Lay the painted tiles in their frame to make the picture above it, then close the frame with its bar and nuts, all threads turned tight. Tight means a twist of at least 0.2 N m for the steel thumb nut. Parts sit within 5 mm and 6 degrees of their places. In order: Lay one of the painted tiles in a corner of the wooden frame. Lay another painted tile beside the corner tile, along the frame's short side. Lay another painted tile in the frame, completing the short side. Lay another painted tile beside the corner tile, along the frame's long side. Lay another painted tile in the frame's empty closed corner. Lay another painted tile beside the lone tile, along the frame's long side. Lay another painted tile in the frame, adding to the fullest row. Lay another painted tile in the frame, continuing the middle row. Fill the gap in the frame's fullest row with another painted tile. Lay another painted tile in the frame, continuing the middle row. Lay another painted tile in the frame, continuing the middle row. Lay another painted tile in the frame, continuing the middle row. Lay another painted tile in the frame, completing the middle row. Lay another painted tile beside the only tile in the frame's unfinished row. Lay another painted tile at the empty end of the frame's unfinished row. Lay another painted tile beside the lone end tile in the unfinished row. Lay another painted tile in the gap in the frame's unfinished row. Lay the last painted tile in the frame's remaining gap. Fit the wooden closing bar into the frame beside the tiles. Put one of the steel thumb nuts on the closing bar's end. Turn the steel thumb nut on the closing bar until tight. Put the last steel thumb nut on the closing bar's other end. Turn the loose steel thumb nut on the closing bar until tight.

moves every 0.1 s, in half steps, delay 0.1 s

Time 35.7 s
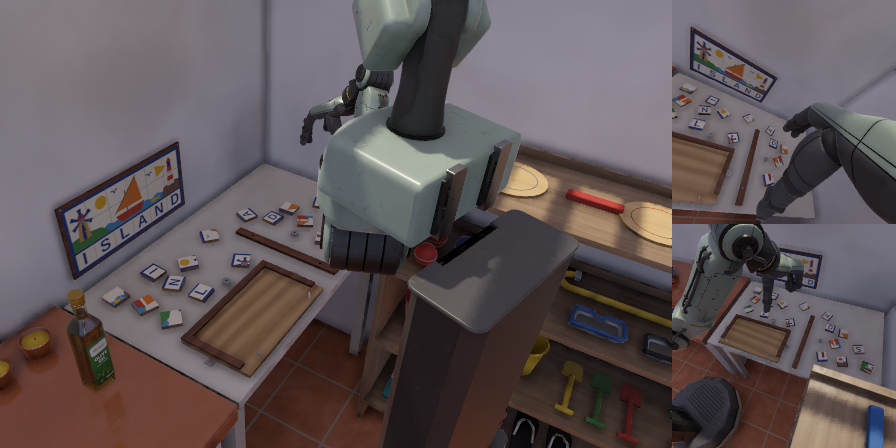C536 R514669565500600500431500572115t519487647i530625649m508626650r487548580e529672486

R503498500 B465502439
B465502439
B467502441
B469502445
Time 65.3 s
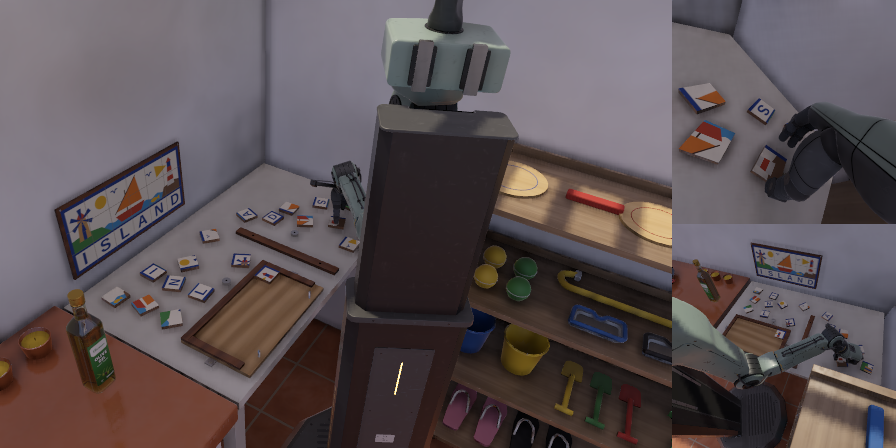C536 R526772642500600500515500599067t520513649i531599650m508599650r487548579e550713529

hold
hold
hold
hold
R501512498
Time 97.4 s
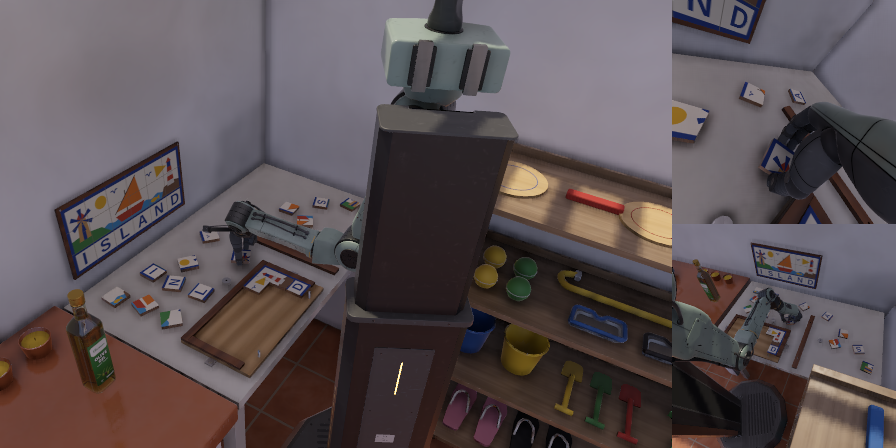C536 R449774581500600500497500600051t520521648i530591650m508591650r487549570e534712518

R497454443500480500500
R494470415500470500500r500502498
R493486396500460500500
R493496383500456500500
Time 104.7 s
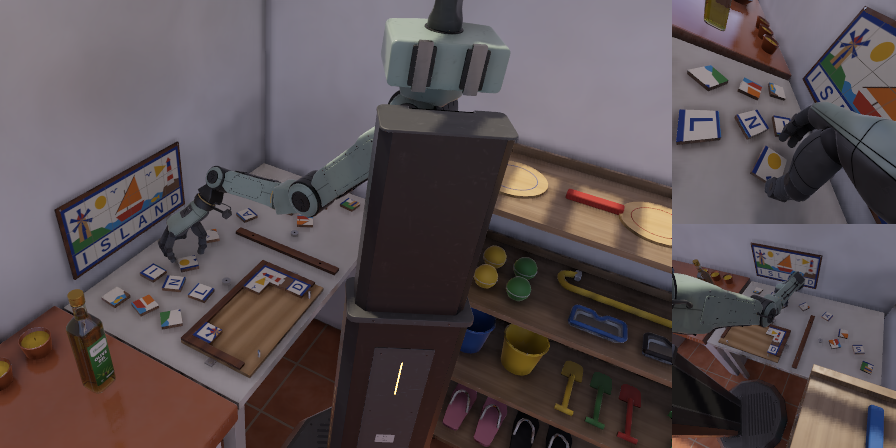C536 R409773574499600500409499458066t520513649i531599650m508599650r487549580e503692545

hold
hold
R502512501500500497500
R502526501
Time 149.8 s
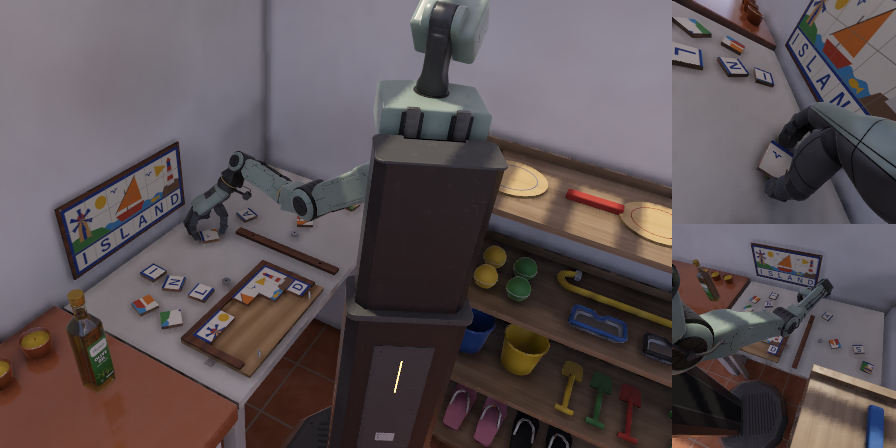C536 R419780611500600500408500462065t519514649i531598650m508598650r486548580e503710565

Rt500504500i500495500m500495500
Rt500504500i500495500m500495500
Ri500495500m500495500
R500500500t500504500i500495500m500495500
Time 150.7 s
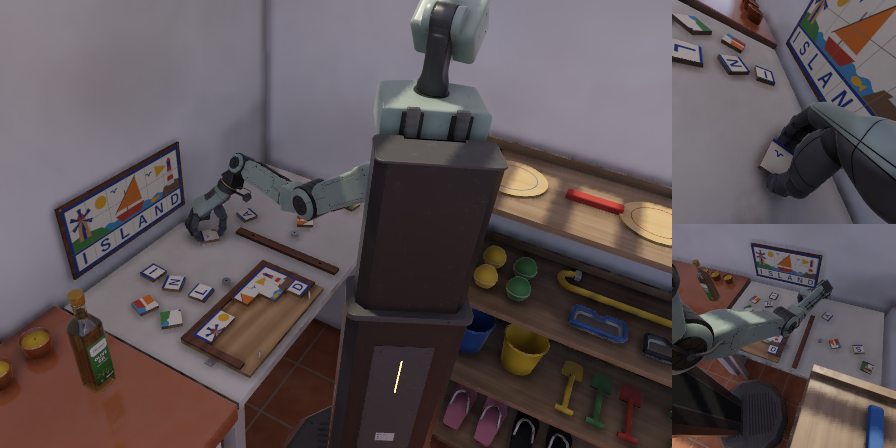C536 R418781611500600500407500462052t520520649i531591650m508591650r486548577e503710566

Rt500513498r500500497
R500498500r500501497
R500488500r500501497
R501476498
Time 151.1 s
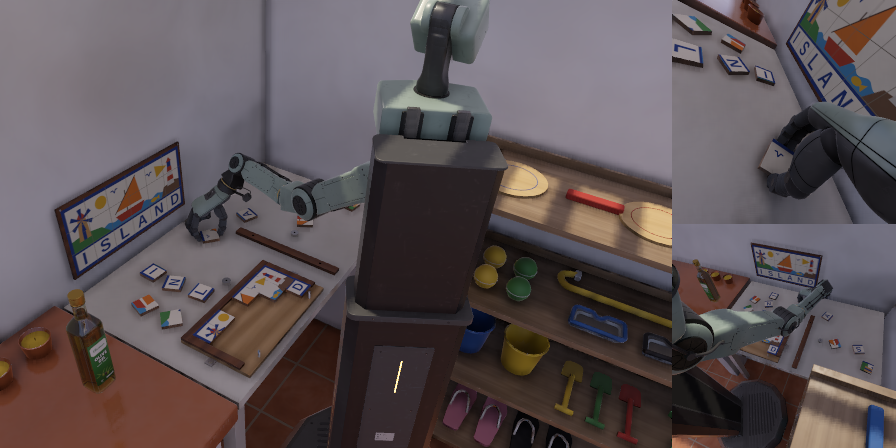C536 R418780611500600500408500462051t519520649i531590650m509590650r486549573e503710566

R503460497500502500500m499493499r500501497
R506450489500504500500
R510452475500508500500r500501497
R516462461498510499500
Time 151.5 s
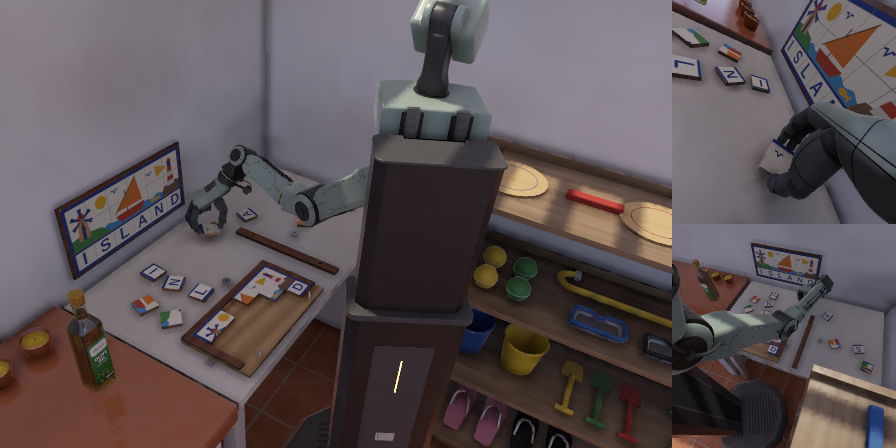C536 R419771609499600500407499464051t519520649i531590650m508590650r486550570e505713563

R519470451498512499500
R525482441498516499500t501514498r500501499
R529494433498520499500
R531498427500522500500
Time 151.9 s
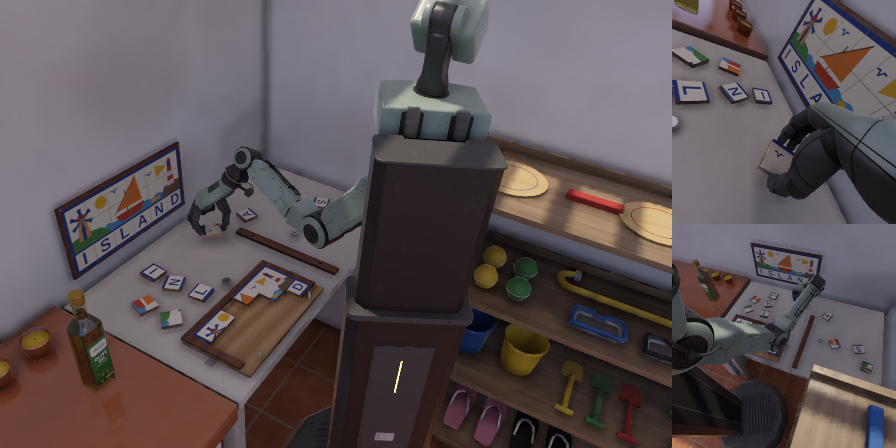C536 R424766598500600500403500475051t519520649i531590650m508590650r486551568e512724553

R536498418500522500500
R540500411498524499500
R543502401498528499500
R546502393498530499500
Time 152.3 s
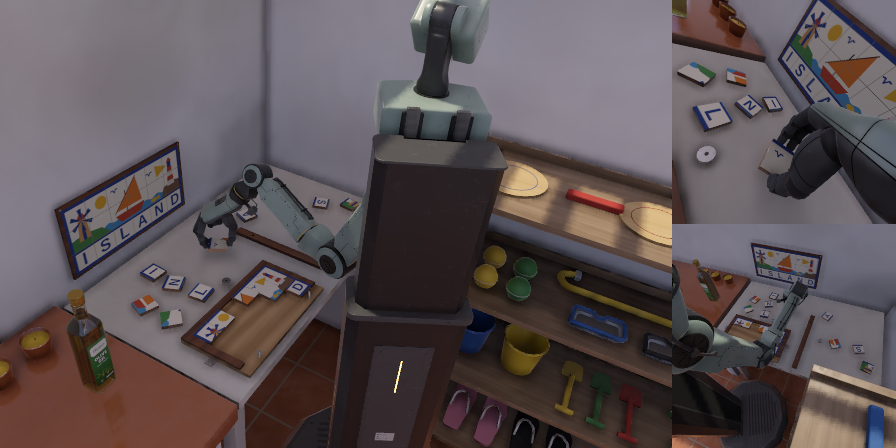C536 R432766579499600500400499494051t519520649i531590650m508590650r486552567e524736537

R547500389498532499500
R547500389498532499500
R549504387498530499500
R549508390498530499500
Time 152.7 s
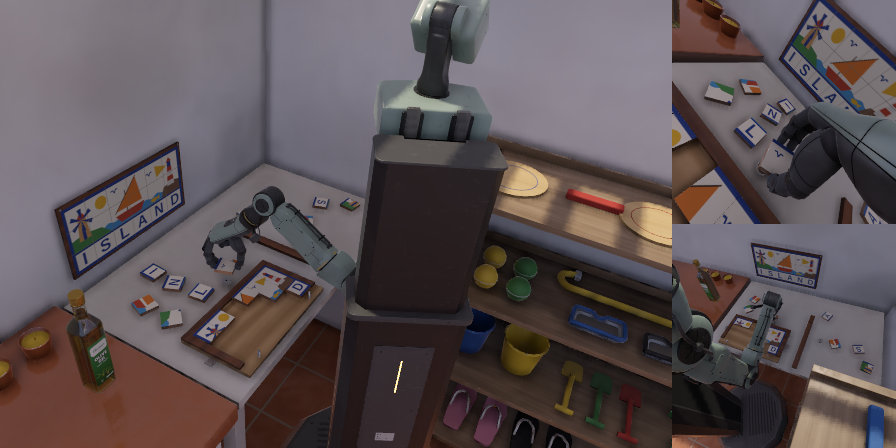C536 R443766554500600500402500519051t519520649i531590650m508590650r486552567e541743518

R545514397500530500500
R541518406500528500500
R535520420498522499500
R528520435497518500500
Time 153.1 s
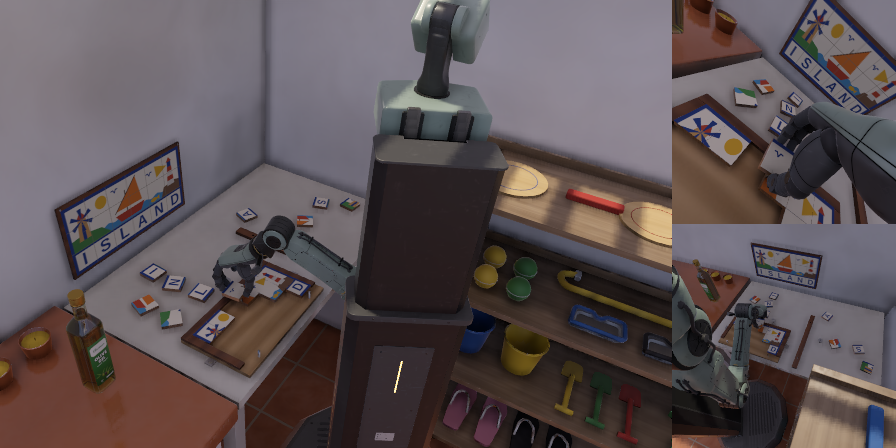C536 R453769532499600501408499540051t519520649i531590650m508590650r486552567e559745509

R518518456497512500500
R509512476498506499500
R505508491
R501504498498500499500
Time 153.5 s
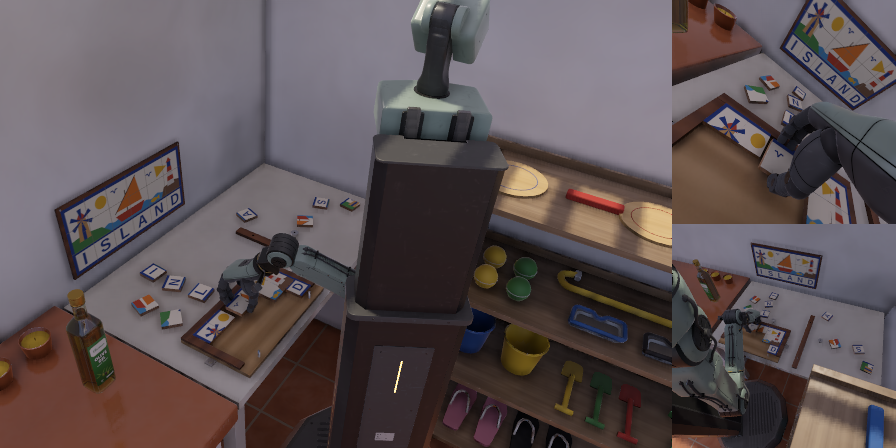C536 R457772524499600500412499547051t519520649i531590650m508590650r486552567e567744509

hold
hold
hold
R500510500
R499520502500498500500
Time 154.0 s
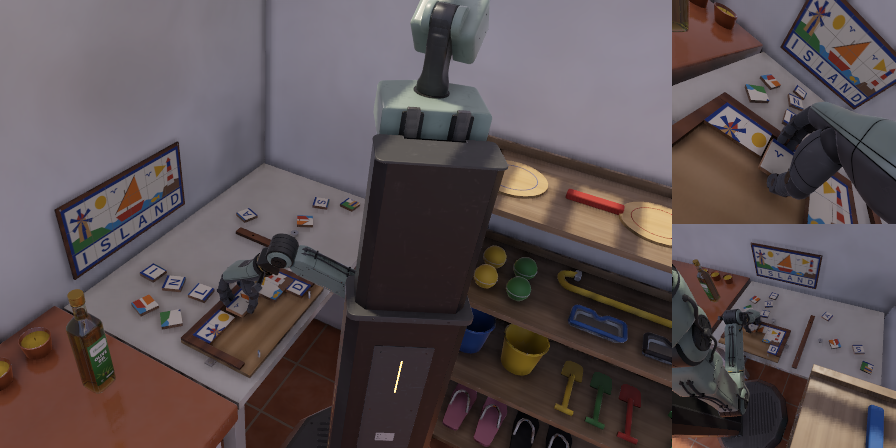C536 R457773524500600500412500547051t519520649i531590650m508590650r486552567e567744509

R499522502
R500518500t501510499i499495499m500495499
R500512500t500503500i500498500m500498500
R500506500t500499500i500501500m500501500
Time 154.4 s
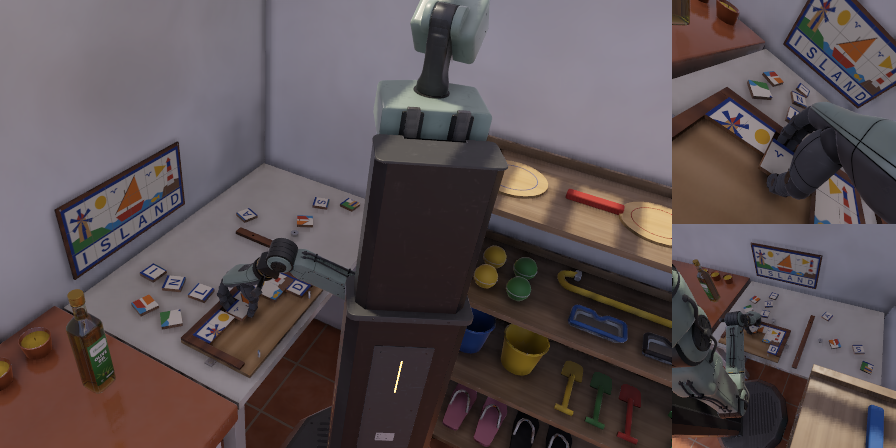C536 R457777524500600500411500546051t519520649i531590650m508590650r486552567e568744509

hold
Ri500501500m500501500
R503494500505500509500t500499500i500501500m500501500
R504490498512500520500t500497500i500503500m500504500
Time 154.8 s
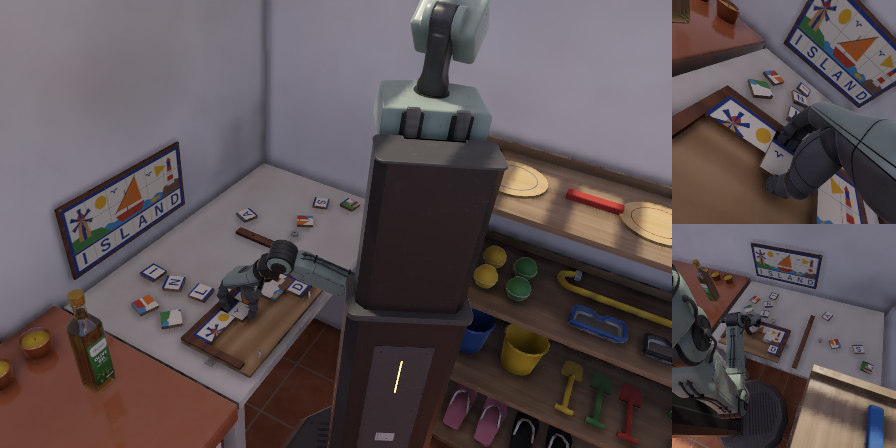C536 R457778524500600500411500546055t519518649i531591650m508591650r486552567e568744509

R501488498512500523500t500495500i500505500m500506500r500499503
R496490502511500522500t500497500m500504500r500499506
R486496507507500514500t501500500r500499506
R480500512503500505500r500499507
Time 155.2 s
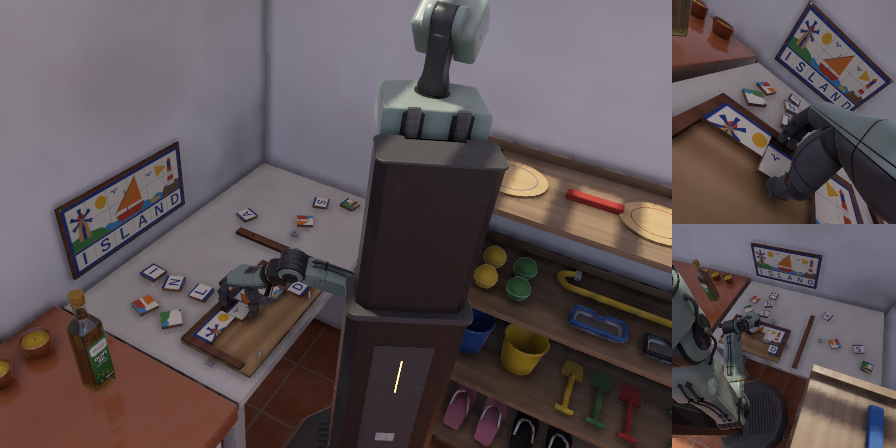C536 R456775524484598508413482545063t519514649i531596650m508597650r486551570e577743510

R480500512r500499506
R484500507t500502500r500498505
R491500505
R495500503
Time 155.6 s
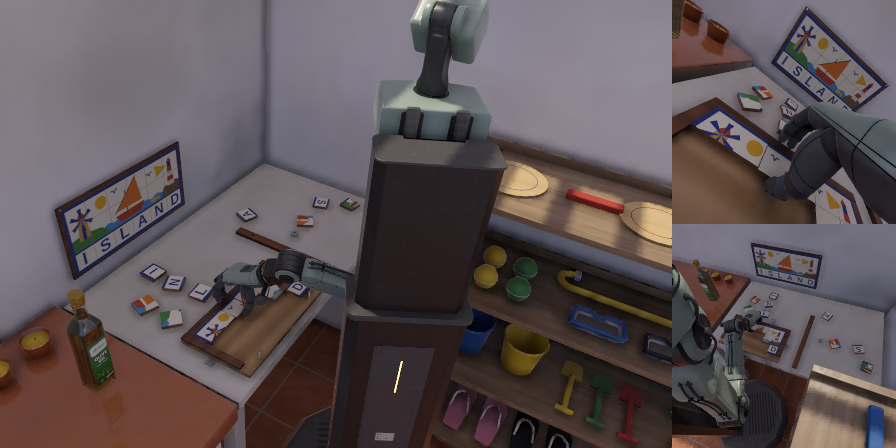C536 R452775527482598510413480545063t520515649i531597650m508597650r486549578e575743509

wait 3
Rr500500501
hold
Rt499502500
Rt499503500
hold
hold
R504500498
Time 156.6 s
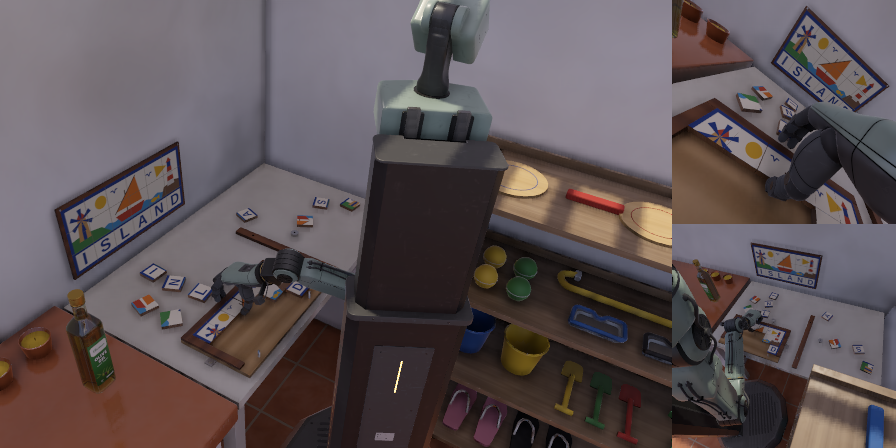C536 R451775527482598510413480545063t519515649i531597650m508597650r486548580e574743509

R508498496t500501500i500502500m500502500
R505492497
R501486498t500497500
R496476499497500497500
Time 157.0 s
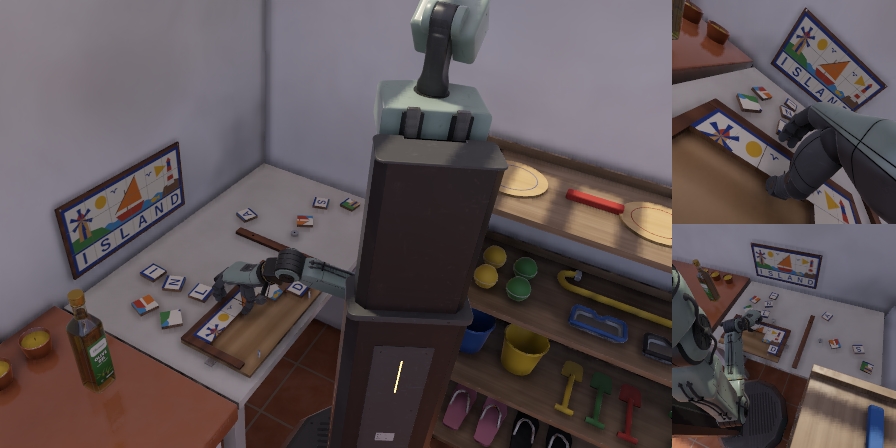C536 R452774526482598510413479545063t519516649i531598650m508598650r486548580e575743509

R489468501495502493500
R467466502493506489500
R446472502491508485500
R425482503493510484500
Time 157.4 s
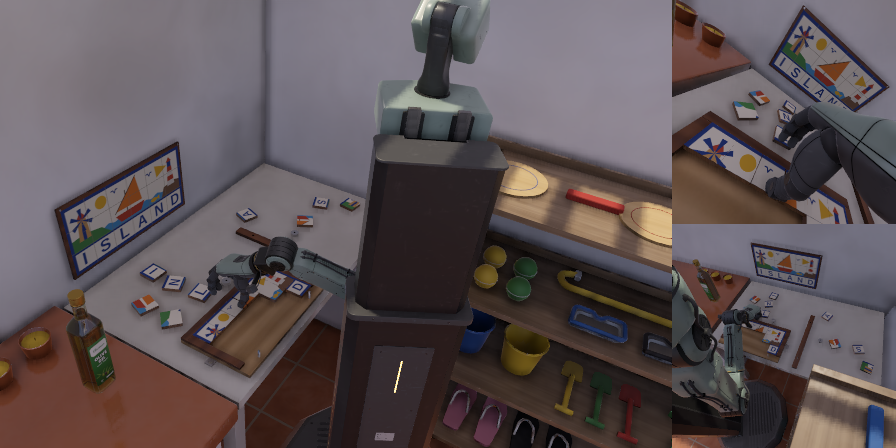C536 R448767526488599506414486548066t519514649i531598650m508599650r486548580e566744509

R412490503491512485500
R401496504492514488500
R392498505494516492500
R388500501498518496500
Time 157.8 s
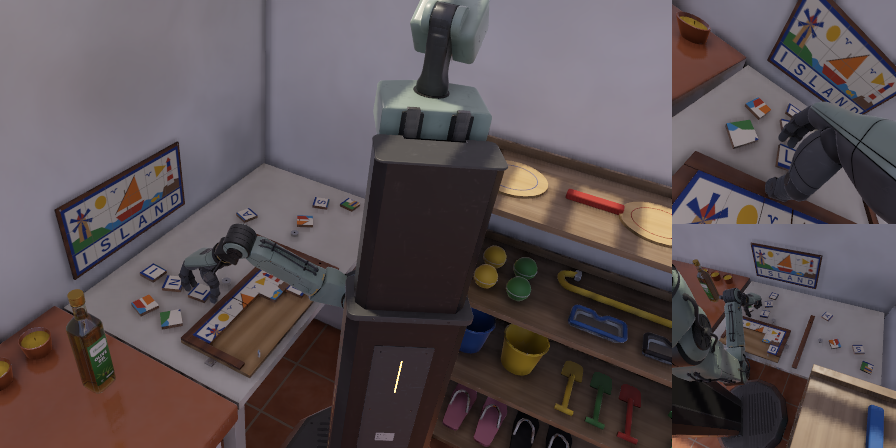C536 R428766527499600500418499557066t519514649i531598650m508599650r486548580e538743510

R388506501500518500500
R392512502502516501500
R398516502502516501500
R412520500500514503500
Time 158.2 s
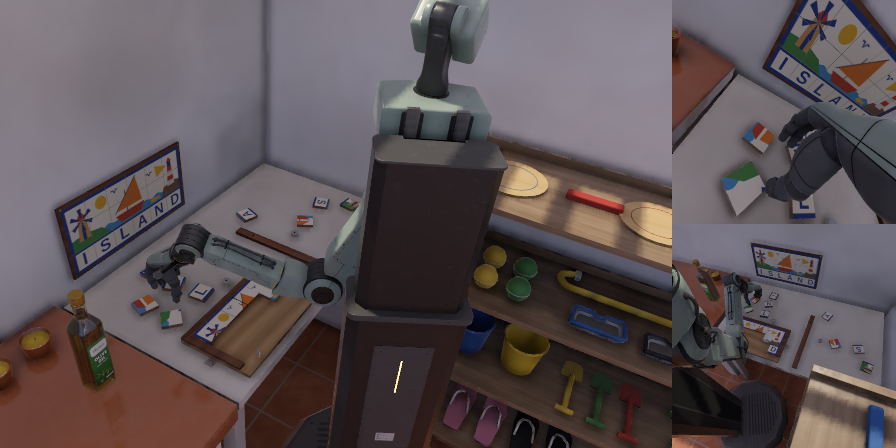C536 R403768527501600500426501568066t519514649i531598650m508599650r486548580e513735510

R430522500500510503500
R456518500500506503500
R479514501
R493510499
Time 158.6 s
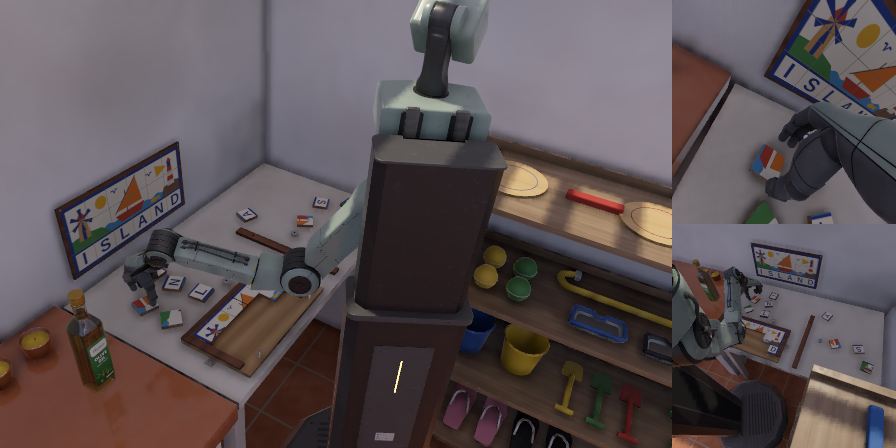C536 R390772527501600499431501573066t519514649i531598650m508599650r486548580e499727509

hold
R500500500
hold
hold
R500502500502502501500
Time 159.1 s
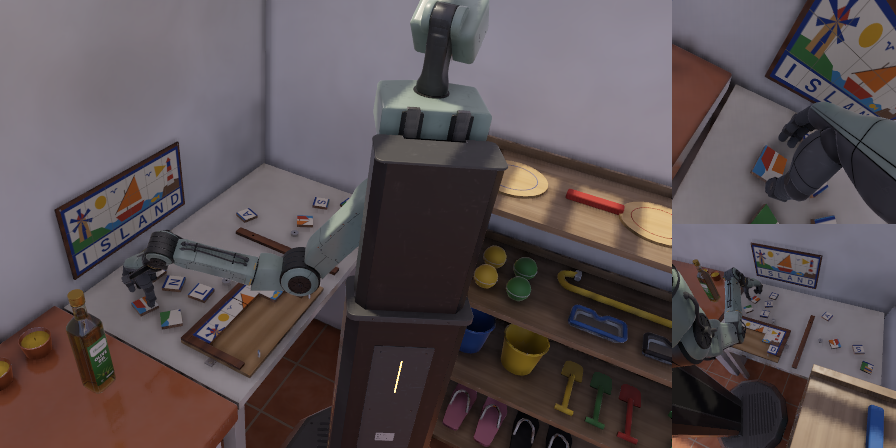C536 R389773527500600499431500573066t519514649i531598650m508599650r486548580e499727509

R500512500
R501524498
R501530498
R500530500t501502500i500498500m500498500
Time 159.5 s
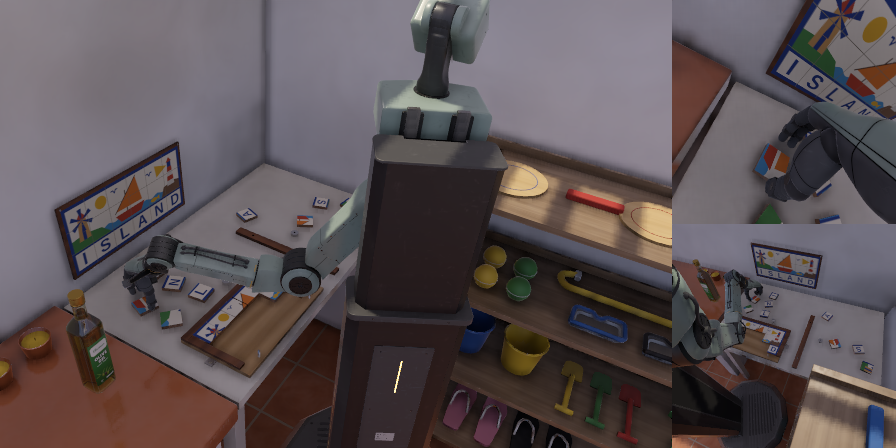C536 R389776527500600500432500573066t519514649i531598650m508599650r486548580e499727509

R500524500t501505500i500495500m500494500
R500516500
Rt500505500i500495500m500494500
R500502500t500504500i500495500m500494500
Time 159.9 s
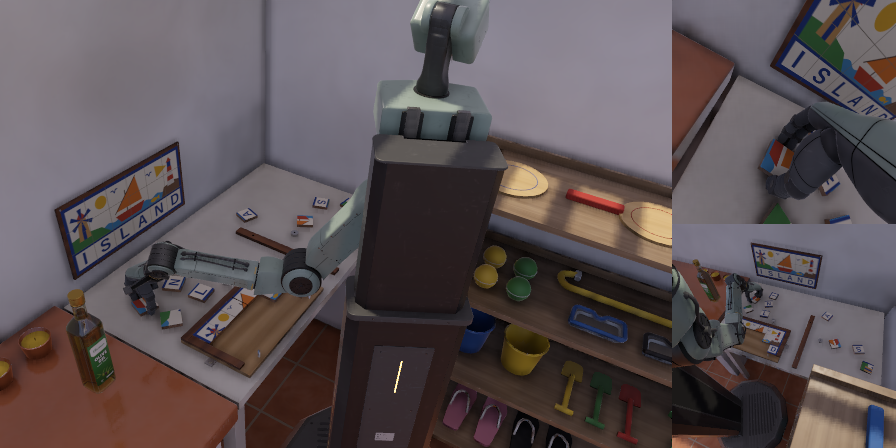C536 R389781527500600500432500573057t520518649i531594650m508593650r486548580e499728509

Rt500504500i500494500m500494500
Rt500499500i500494500m500499500
Rt500504500i499498500m500498499r500500499
Rt500510498i499497499m500496498r500500497
Rt501516498i499496499m500494498r500500496
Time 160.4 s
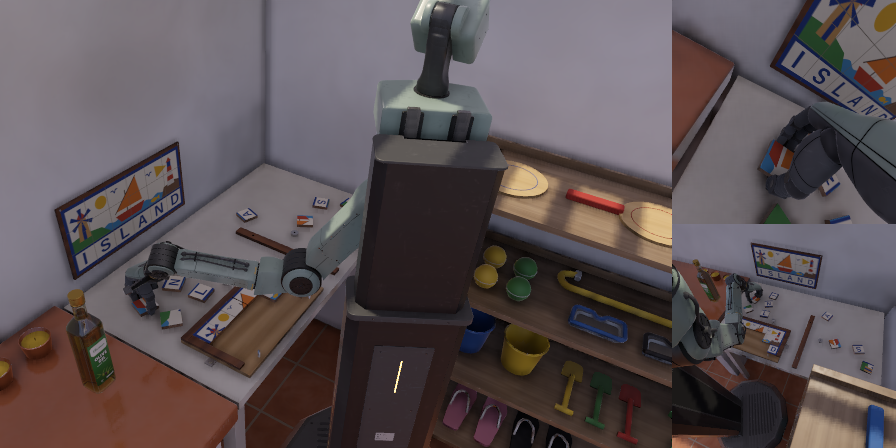C536 R389781527499600500432499573053t519517649i531589650m508590650r486548580e499728509

Rt501514498
Rt501514498i499493499m500493498r500500496
hold
R500500500m500493499r500500497
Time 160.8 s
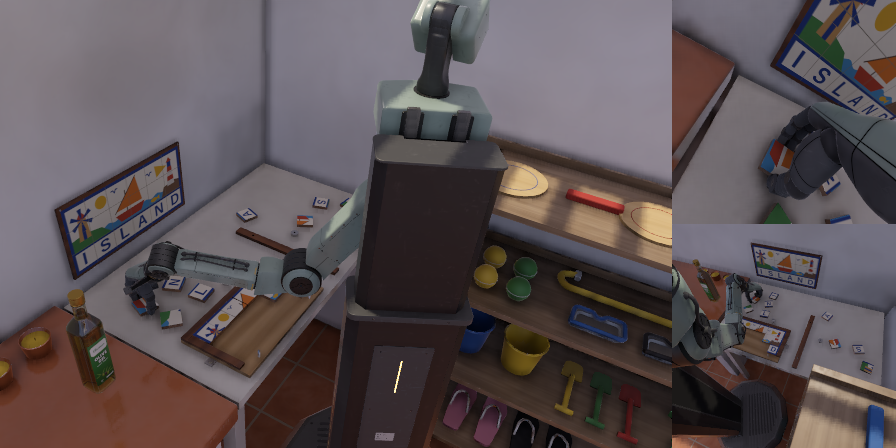C536 R389781527500600500432500573051t520520648i531590650m508590650r486548576e499728509

R500492500r500501497e500490500
R500476500e500474500
R500458500i500493499r500501497e498460499
R500446500e498456499
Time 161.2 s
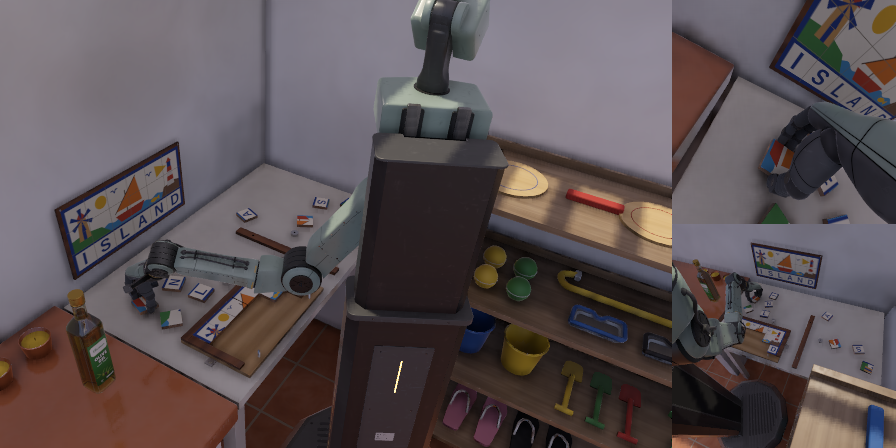C536 R389779527500600500432500573051t520520648i531590650m508590650r486549571e499725509

R501446498r500501497e498458499
R500454500e498458499
R500458500e500458500
R500460500r500502499e500458500
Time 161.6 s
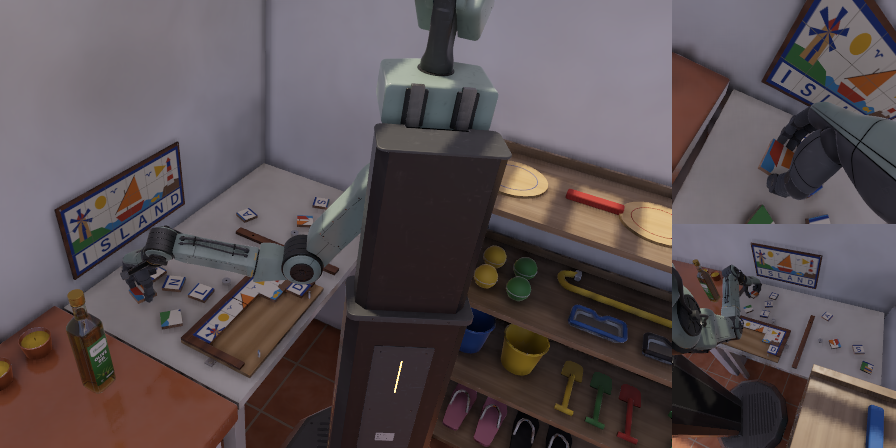C536 R389767527499600500432500573051t520520648i531590650m508590650r486550568e499716509

R500470500e500458500
R500486500e500474500
hold
hold
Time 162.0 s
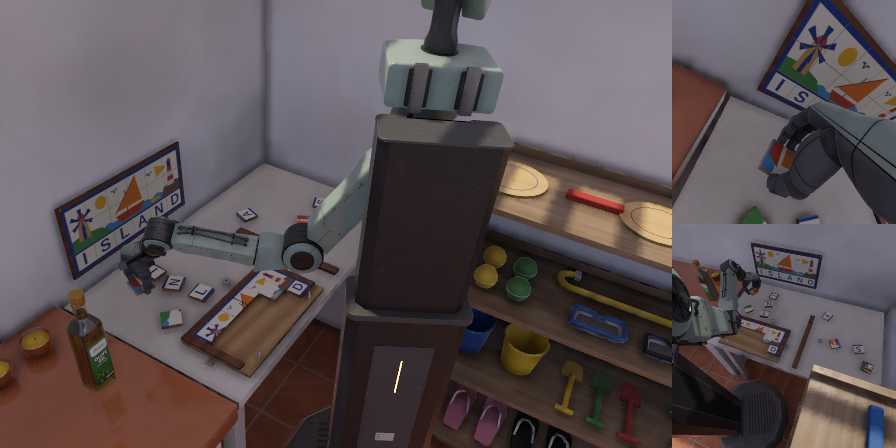C536 R389761527500600500432500573051t520520648i531590650m508590650r486552567e499707509

hold
hold
R506498499500498500500
R510498500500494500500
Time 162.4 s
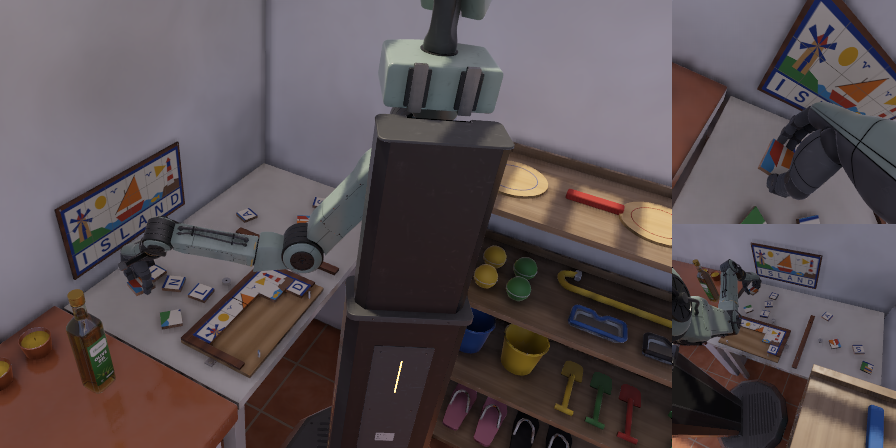C536 R389761527500600500432500573051t520520648i531590650m508590650r486552567e499708509

R526500500500484500500
R541502500500472500500
R561504501500460500500
R575502500498448499500
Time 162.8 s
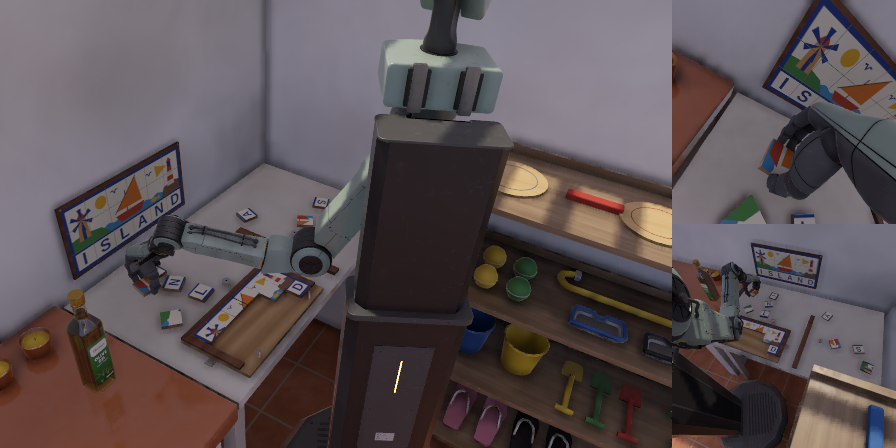C536 R394762527500600500423500564051t520520648i531590650m508590650r486552567e507712510

R584504499498442499500
R585504500500442500500
R584504499500444500500
R582506498498444499500
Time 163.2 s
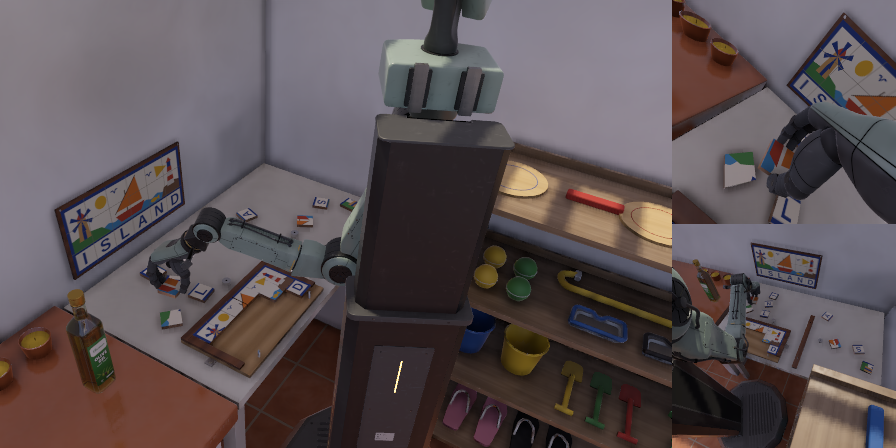C536 R412762527500600501404499527051t520520648i531590650m508590650r486552567e527721513

R582506500498442499500
R584506502498442499500
R587506499498440499500
R589506498500438497500
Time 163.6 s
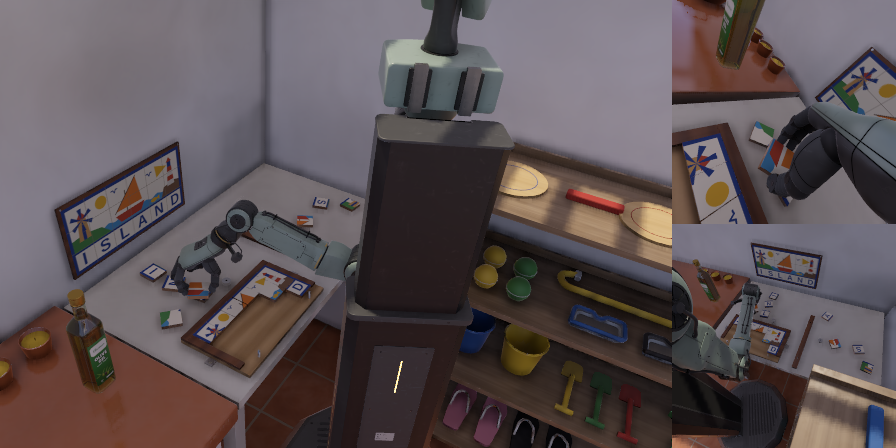C536 R431763527499600501401499484051t520520648i531590650m508590650r486552567e541724514

R588508500500438497500
R588512500498438496500
R588518500498440496500
R585524500500442497500
